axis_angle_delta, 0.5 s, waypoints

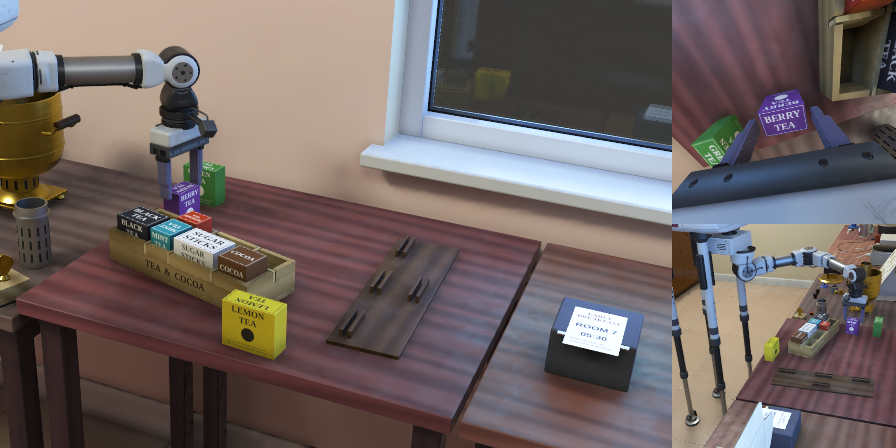R 811 55 80, 0 -1 -100, -100 3 0, 73. Base. Camera -468 -976 750, 80 44 -41, 50 -86 5

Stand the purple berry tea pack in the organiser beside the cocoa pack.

position: 0.0 0.0 -0.9; gripper: 5.8
